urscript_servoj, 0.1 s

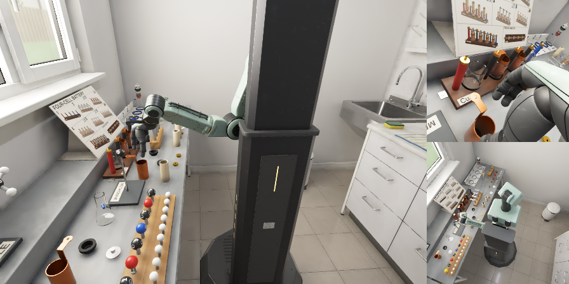R joints -102 13 103 -33 -95 66, 67 546 154, -7 12 -99, 87 50 0, 64, tips 20 15 149, 31 98 150, 8 98 150, -13 48 80. Torso joints 739. Base. Camera -845 277 627, 90 -6 -44, -6 -100 1
servoj([-1.7813, 0.2212, 1.7977, -0.5733, -1.6530, 1.1499])
rq_move(114)
set_thumb([0.020, 0.015, 0.149])
set_index([0.031, 0.098, 0.150])
set_middle([0.008, 0.098, 0.150])
set_ring([-0.013, 0.048, 0.080])
set_torso([0.739])
set_base([0.000, 0.000, 0.0000])

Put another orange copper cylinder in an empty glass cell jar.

servoj([-1.7813, 0.2181, 1.7800, -0.5755, -1.6401, 1.1679])
set_middle([0.008, 0.097, 0.150])
set_ring([-0.013, 0.048, 0.079])
